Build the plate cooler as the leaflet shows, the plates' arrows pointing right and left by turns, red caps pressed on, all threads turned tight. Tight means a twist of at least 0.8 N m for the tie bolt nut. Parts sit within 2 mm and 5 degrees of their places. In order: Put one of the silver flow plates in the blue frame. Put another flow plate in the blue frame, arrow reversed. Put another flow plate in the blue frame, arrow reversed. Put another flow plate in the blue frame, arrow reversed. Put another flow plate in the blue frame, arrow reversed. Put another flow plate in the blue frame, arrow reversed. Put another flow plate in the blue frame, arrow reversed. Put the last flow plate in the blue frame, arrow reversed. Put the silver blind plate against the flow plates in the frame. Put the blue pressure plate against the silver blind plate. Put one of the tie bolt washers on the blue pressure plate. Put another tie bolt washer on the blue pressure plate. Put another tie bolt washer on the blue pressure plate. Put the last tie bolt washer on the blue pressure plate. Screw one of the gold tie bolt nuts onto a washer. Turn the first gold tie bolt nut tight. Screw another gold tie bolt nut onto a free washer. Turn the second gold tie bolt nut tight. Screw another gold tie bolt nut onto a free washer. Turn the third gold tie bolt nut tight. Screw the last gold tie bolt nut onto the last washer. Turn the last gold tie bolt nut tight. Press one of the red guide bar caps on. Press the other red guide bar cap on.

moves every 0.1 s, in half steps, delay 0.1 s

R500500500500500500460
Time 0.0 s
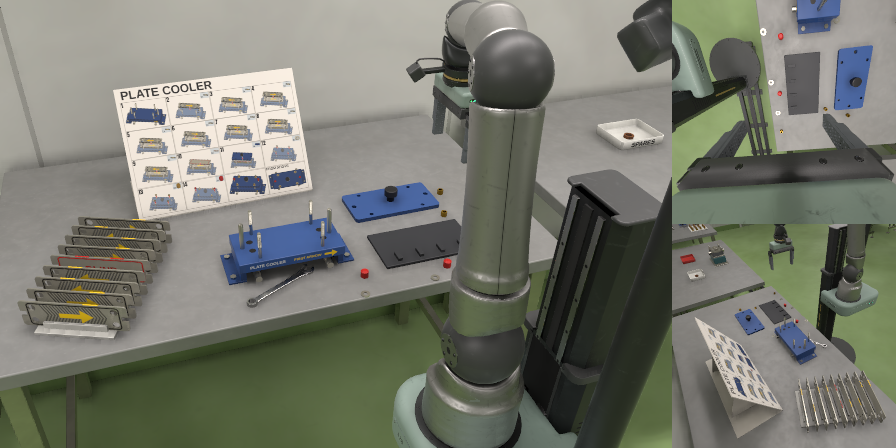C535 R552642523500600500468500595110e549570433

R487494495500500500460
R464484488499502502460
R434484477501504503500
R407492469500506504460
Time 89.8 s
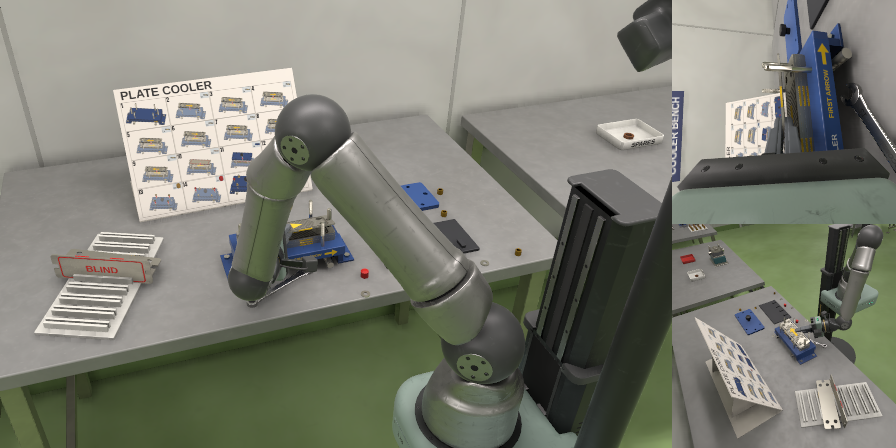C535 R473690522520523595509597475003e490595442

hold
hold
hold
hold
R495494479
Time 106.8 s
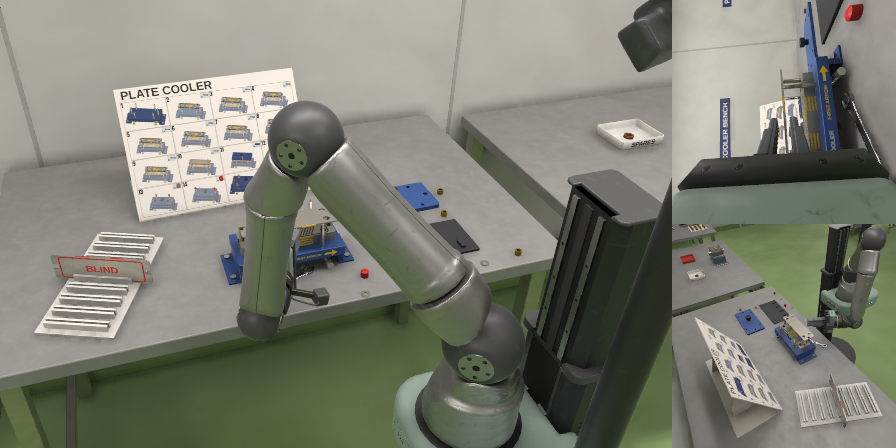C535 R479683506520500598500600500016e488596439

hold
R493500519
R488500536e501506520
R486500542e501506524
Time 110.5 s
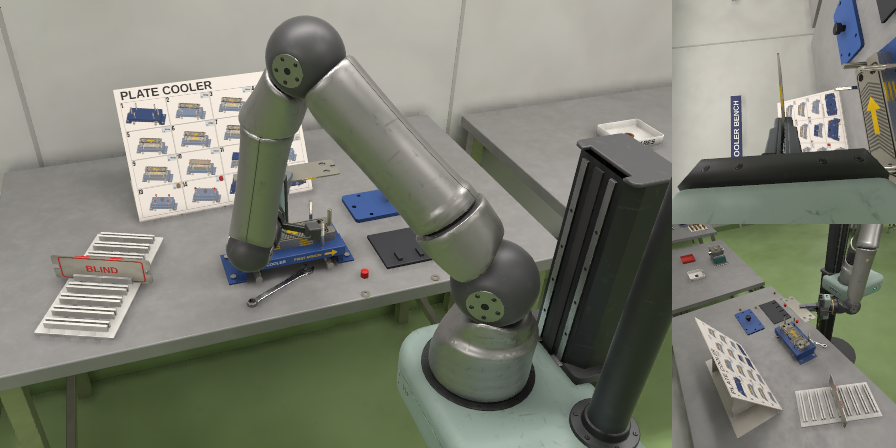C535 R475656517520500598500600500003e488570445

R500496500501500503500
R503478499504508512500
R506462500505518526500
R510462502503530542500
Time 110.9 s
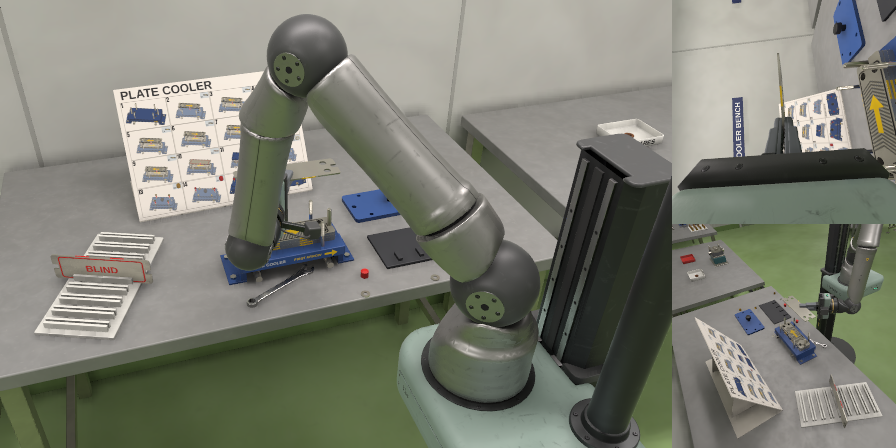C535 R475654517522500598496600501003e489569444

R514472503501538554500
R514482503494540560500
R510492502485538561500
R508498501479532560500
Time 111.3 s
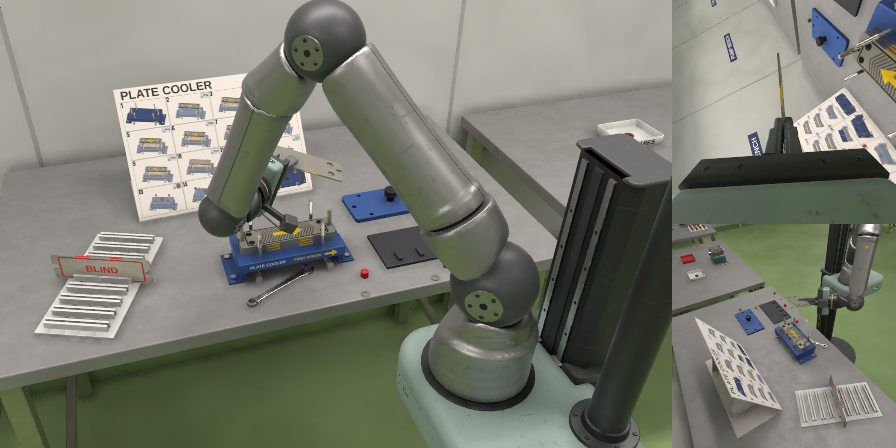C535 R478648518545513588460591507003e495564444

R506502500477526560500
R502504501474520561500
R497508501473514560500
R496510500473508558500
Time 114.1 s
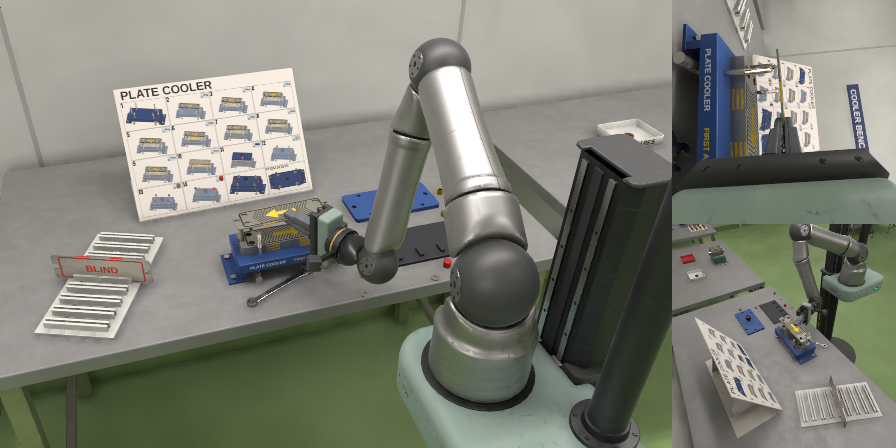C535 R474682522425500566500400500002e539596502

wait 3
R504502500502502501500
R507506498501504503500
R507508498499504502500
R504510500500504500500
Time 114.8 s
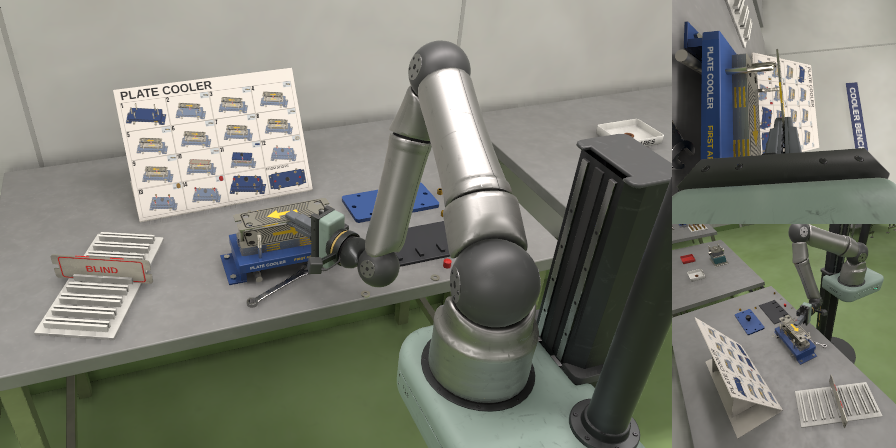C535 R475682522426499567500400499002e539597503

R503510499
R500510500498500499500
R500512500494500498500
R500512500489500496500
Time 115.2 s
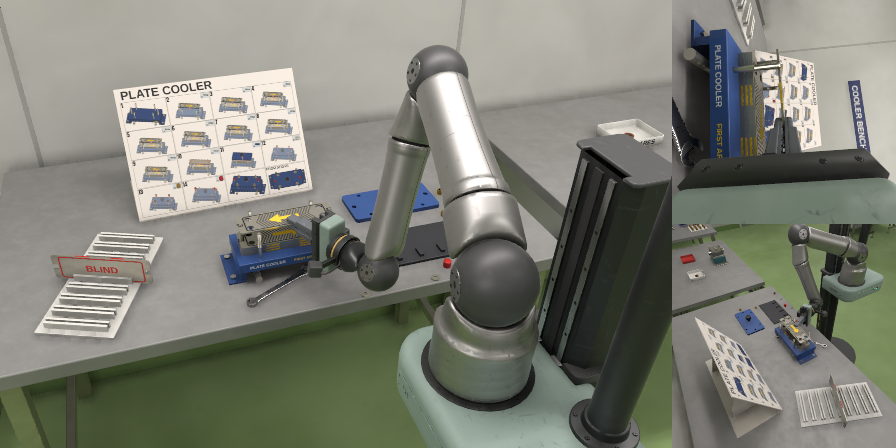C535 R475685522427501568500400501002e539599503

R500514500479500494500
R500516500473500492500
R500516500474500490500e512466485
R500512500479500492500
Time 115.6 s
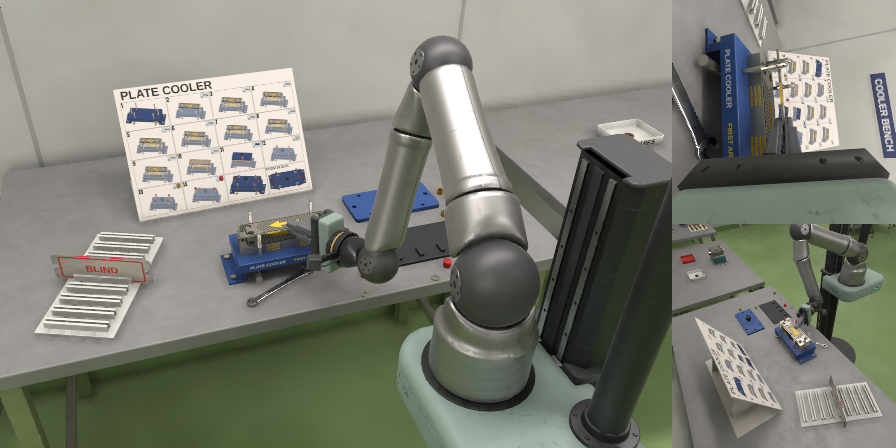C535 R475688522427515567495402517002e540595501

R500506500489500496500
hold
hold
R500500500500500500510
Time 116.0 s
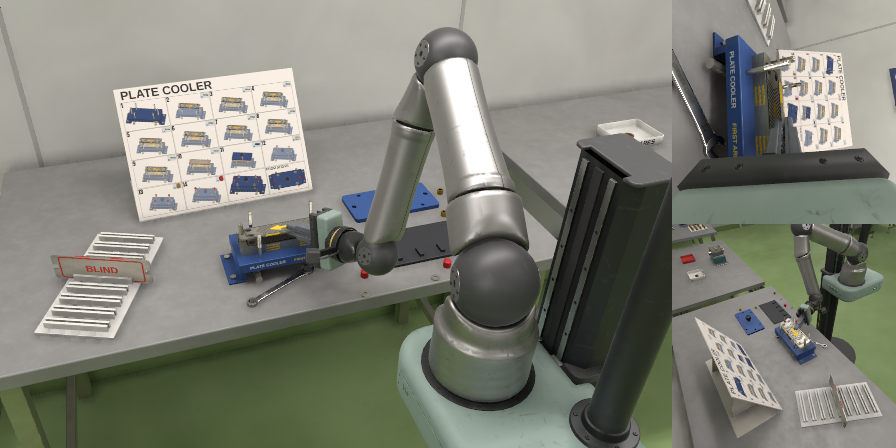C535 R475689522428522566492403524002e541591500

R500500500500500500507
hold
hold
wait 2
R517494485
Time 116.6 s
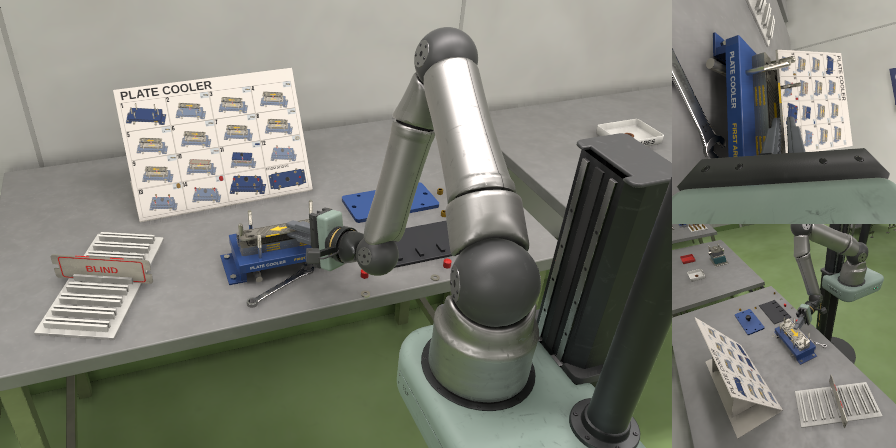C535 R475690522428523566492403524008e541591500

R532486472
R535472471
R522456476e521454474
R487440482489498500500e511426449
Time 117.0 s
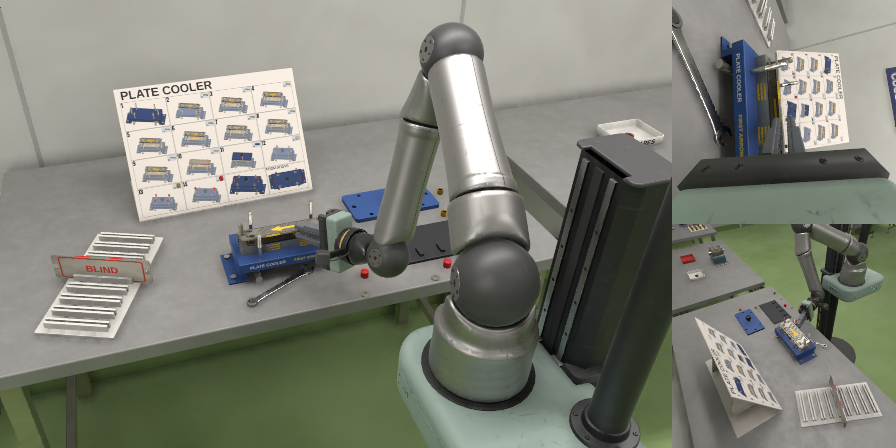C535 R480686517428523566492403524008e543587498

R449436489478498500500e493406429
R414454489468498500500e475420431
R394478487457500501500e466446444
R384492485453502499500e461466457
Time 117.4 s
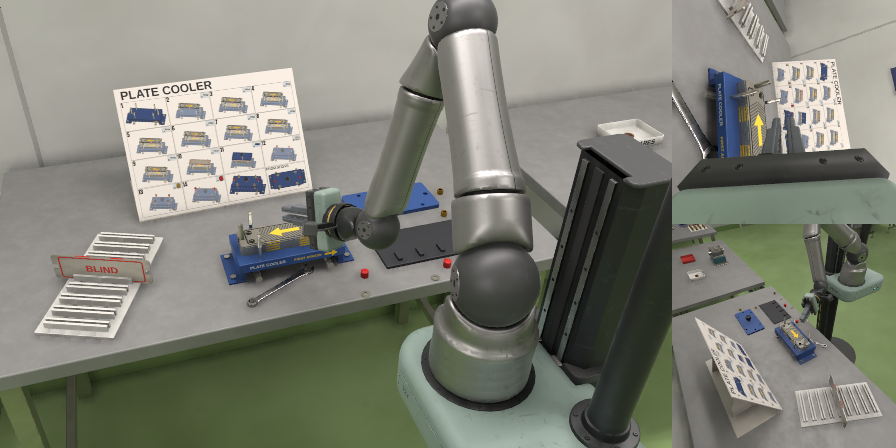C535 R471674514427532561492408538008e542570485

R381498482454502497500e459482472
R382502483455504495500e456494481
R384504483455506495500e447502486
R385508482453508493500e437508486
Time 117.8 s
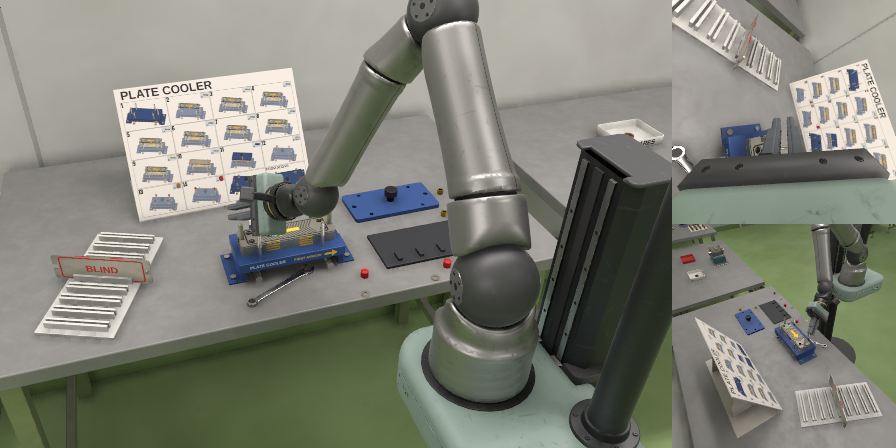C535 R444674511429552547492427568008e533566478

R384512483454508491500e424512481
R387514482456510492500
R387516482457512490500
R389518481459512489500
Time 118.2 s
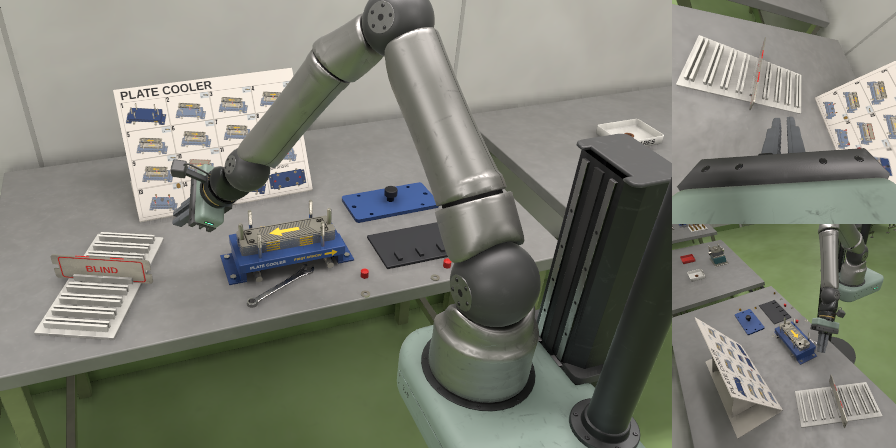C535 R418676507435569531495456589008e516568474

R393518483461512489500e382540433
R398522482462512488500e389558442
R401530484465514485500e396578458
R420534484475512488500e423576477
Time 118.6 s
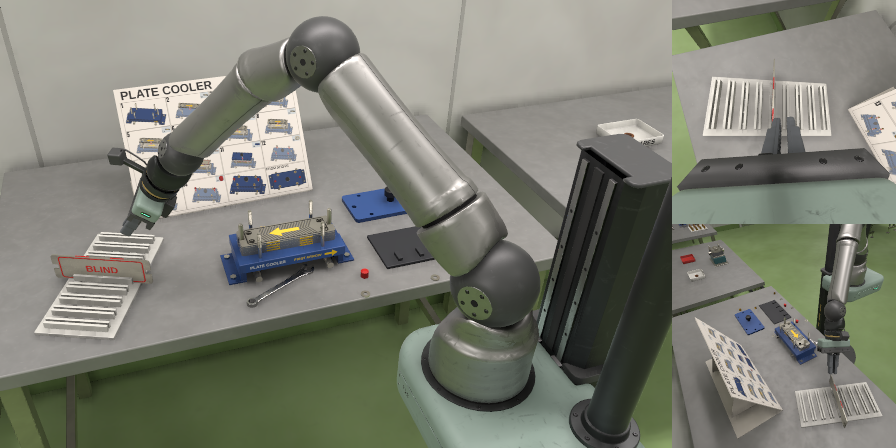C535 R395680504444582513501486599008e490577460

R452536492484508492500
R477522498
R492508499498500499500
hold
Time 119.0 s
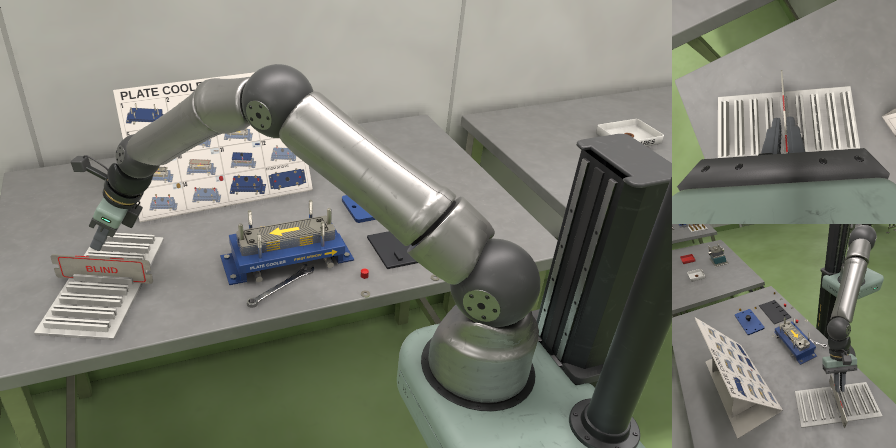C535 R382687502450587504507499600008e477591457

hold
hold
hold
R501520503500502500508
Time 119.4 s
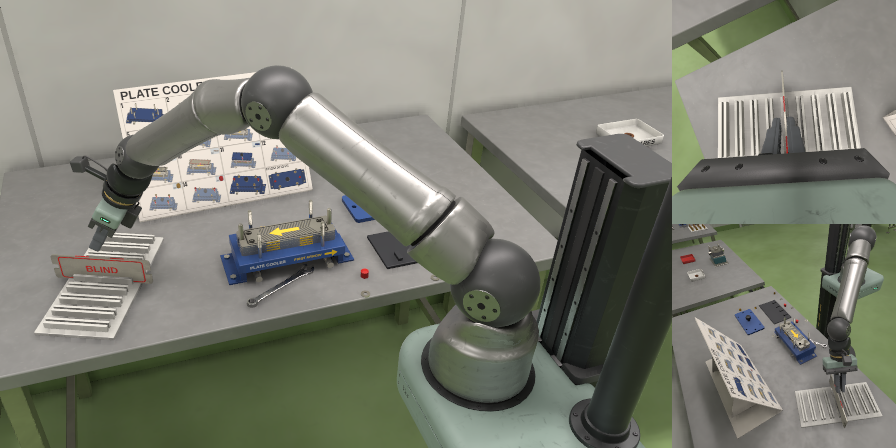C535 R382687502450587504507499600008e477591457

R500542504
R500550504
R499544502
R500534500
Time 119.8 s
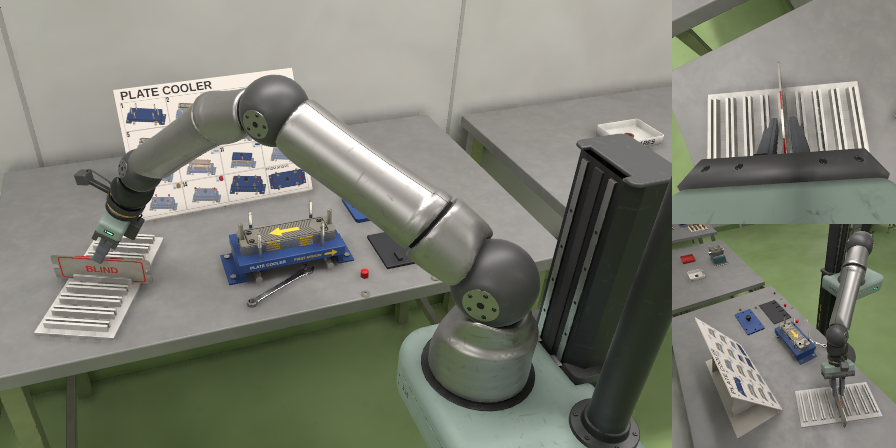C535 R382696502450587504508500600016e476595459

R500522500
R501512498
hold
hold
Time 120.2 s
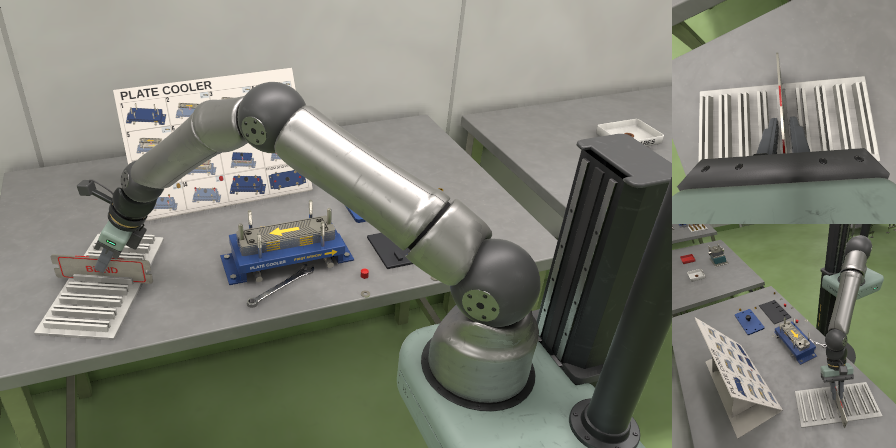C535 R382700502450587504508499600016e475598461

hold
R500498500500500500484
hold
hold
hold
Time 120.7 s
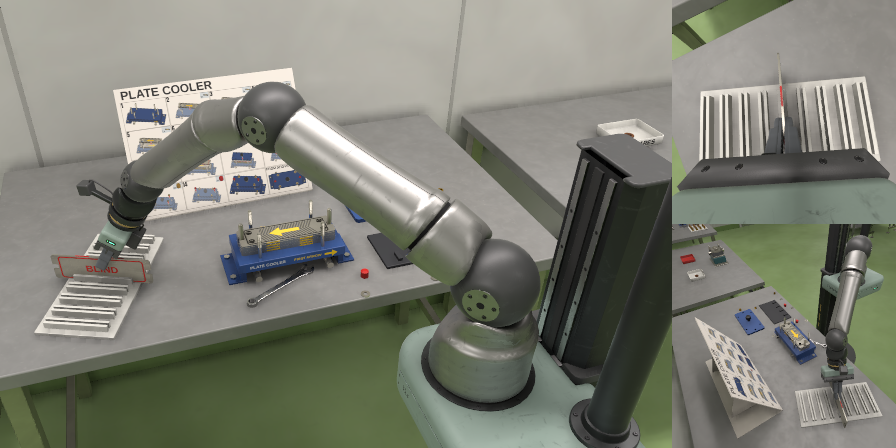C535 R382700502450587504507499600003e475598460

hold
hold
R499478502
R501452503499502502500
R509430505496518505500
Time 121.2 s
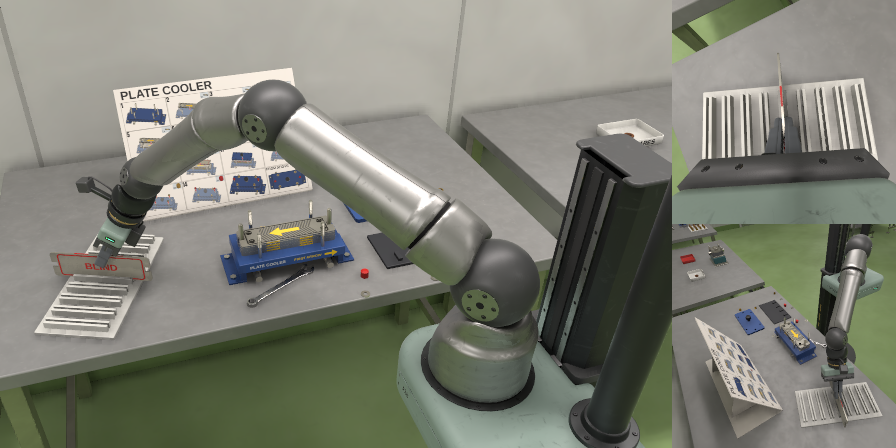C535 R382697502450587504507500600003e476597460

R518426509493536508500
R530442511487558512500
R542468520483576517500
R551486524483582521500
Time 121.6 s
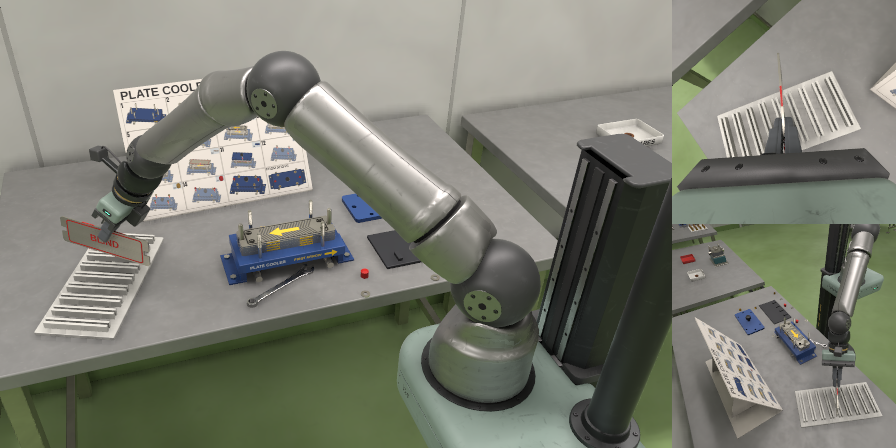C535 R387683505447583515541509591003e480585454

R558490527486582525500
R565494527488580525500
R567496528490580526500
R572496530493578529500
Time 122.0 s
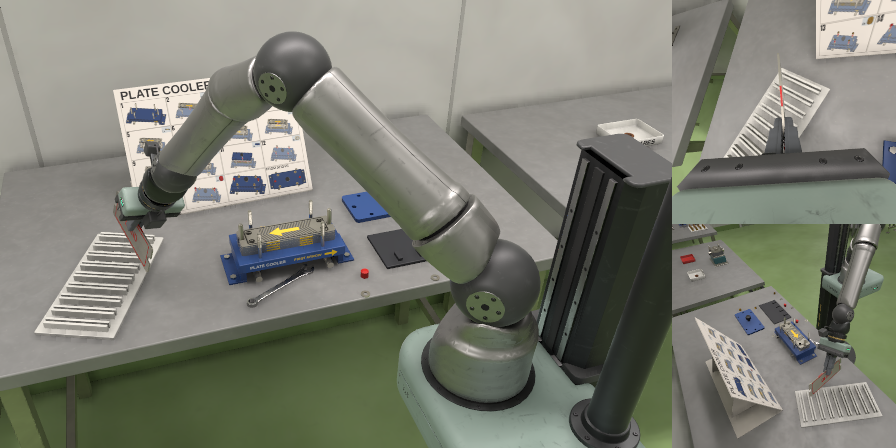C535 R401681510449576541582530548003e483576447

R577496528499576532500
R583496530502574533500
R582492525506570534500
R588490523510568536500
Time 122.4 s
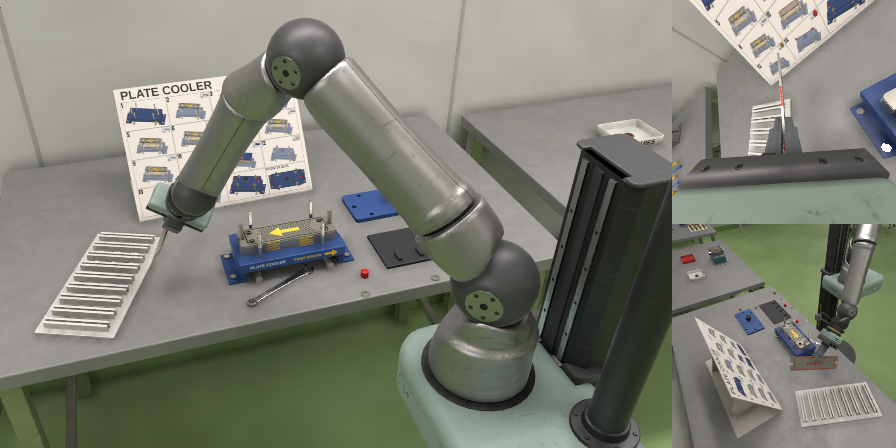C535 R418680517462565566585552498003e487572447

R592490522514566537500
R593488521519562539500
R594486517525558542500
R596484513529554541500
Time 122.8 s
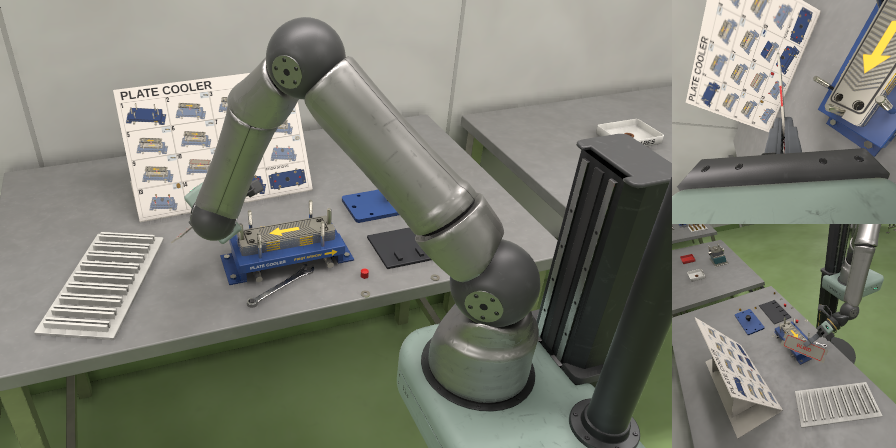C535 R439678521484547587557576469003e488571447

R597484509534550541500
R598486508538544540500
R595492502541540539500e467544509
R584506498542532535500e458560514
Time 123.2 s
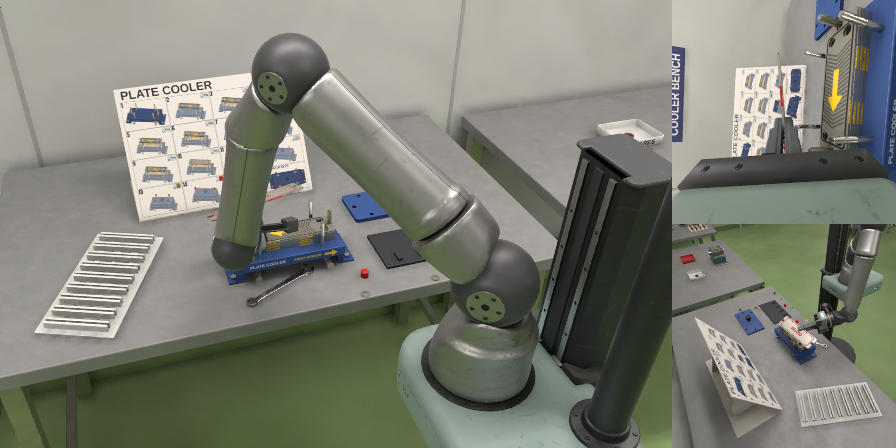C535 R461674523507521598519596478003e483576446

R570522495539522528500e454572514
R540534496524512516500
R513538499509506505500
R502524501
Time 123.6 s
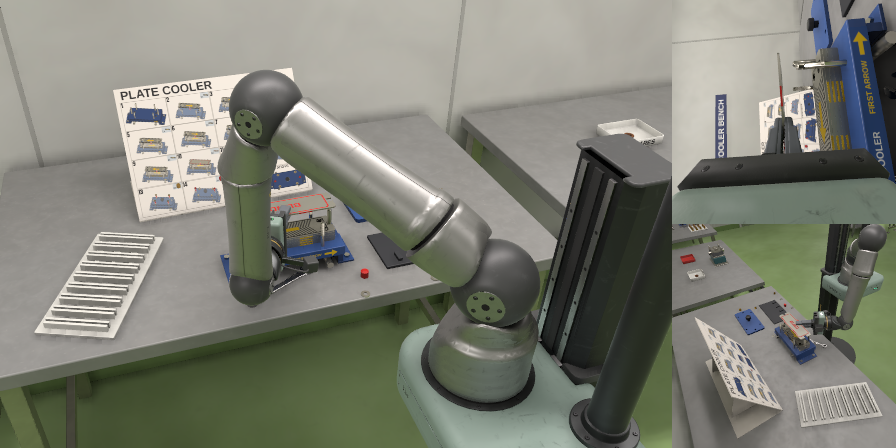C535 R473679522519500598500600500003e474590449

R500508500
R500500500
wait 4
R500502500
R500508500
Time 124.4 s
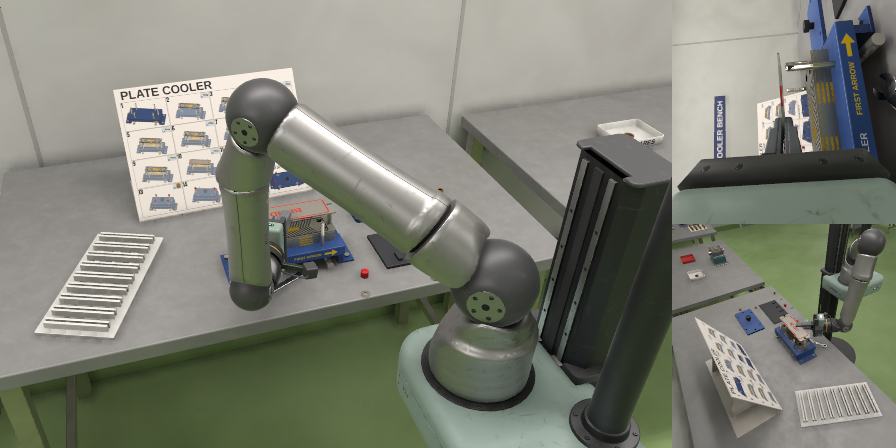C535 R474682522520501598500600499003e473593450

R498510499
R498510499
R500512500
R500512500498498499500
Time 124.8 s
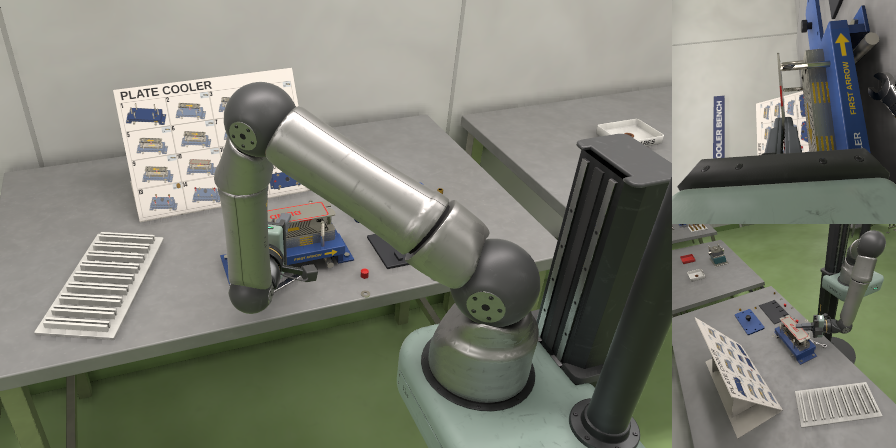C535 R473683522520500598500600499003e472594450

R500512500489500496500
R500514500477500493500
R500514500471500491500
R500514500471500491500
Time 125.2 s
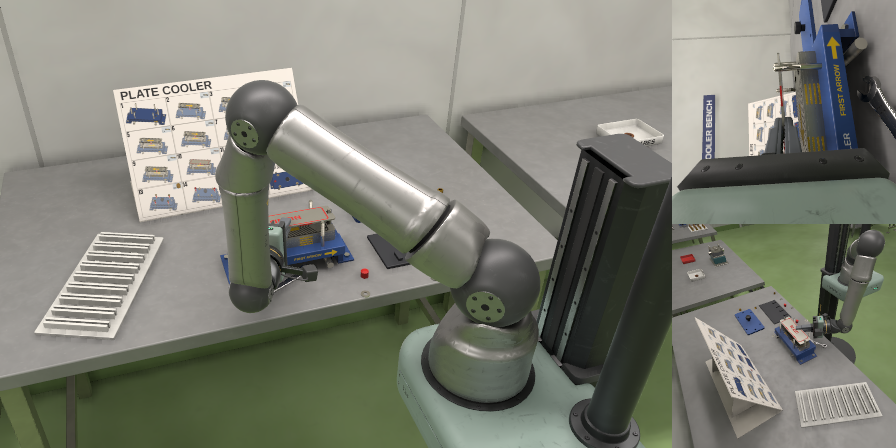C535 R473686522519509598503600491003e473593451

R500512500478500491500
R500506500489500496500
hold
hold
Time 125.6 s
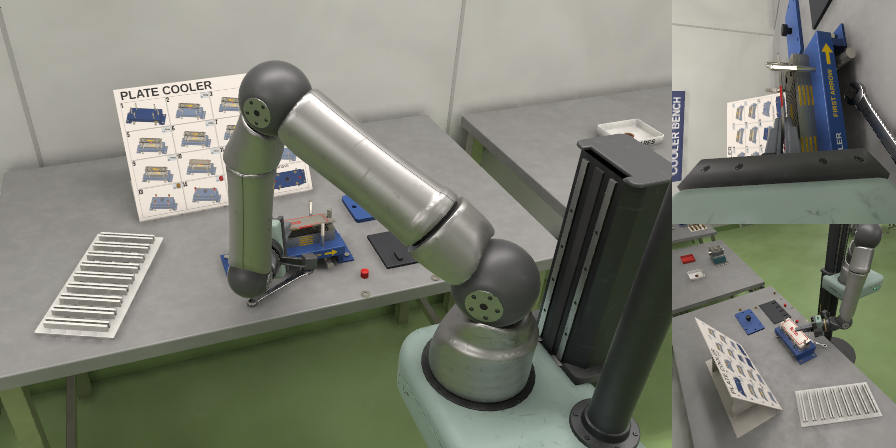C535 R473689522520523595508596475003e477587453

R500498500500500500510
R500498500500500500507
hold
hold
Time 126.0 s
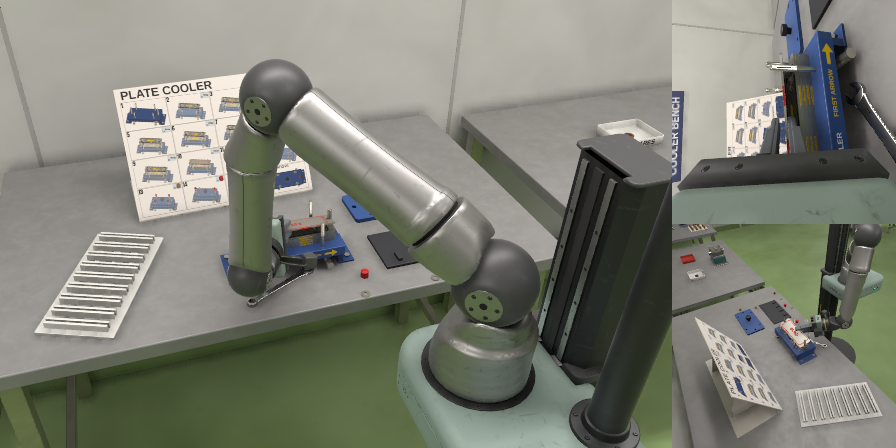C535 R473689522520523595508596475009e477587453

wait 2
R496494477
R491486456
R489468455
R492454465500498496500e521458478
